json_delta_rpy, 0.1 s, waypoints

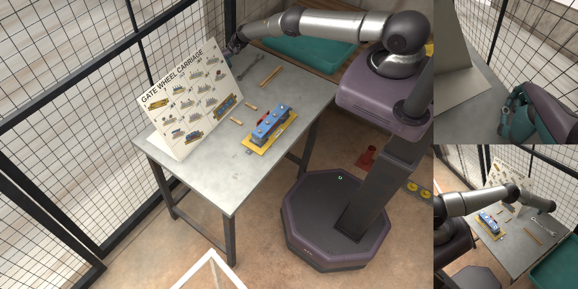R 735 20 796, -11 20 -97, 86 51 0, 6, tips 18 32 107, 18 60 108, 7 44 74, -10 40 66, -22 39 60. Base. Camera -75 898 1883, 42 -42 -81, -76 -65 -6

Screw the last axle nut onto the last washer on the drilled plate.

{"arm": {"position": {"x": 0.1, "y": 0.3, "z": 2.0}, "grip": 0.00, "thumb": {"thumb_x": 0.9, "thumb_y": 4.2, "thumb_z": -2.4}, "index": {"index_x": 0.9, "index_y": -4.0, "index_z": -3.0}, "middle": {"middle_x": 0.0, "middle_y": 0.0, "middle_z": -3.0}, "ring": {"ring_x": 0.0, "ring_y": 0.0, "ring_z": -3.0}, "little": {"little_x": 1.0, "little_y": 0.0, "little_z": -2.0}}, "base": {"forward": -0.2, "left": 0.0, "turn_left": 0.0}}
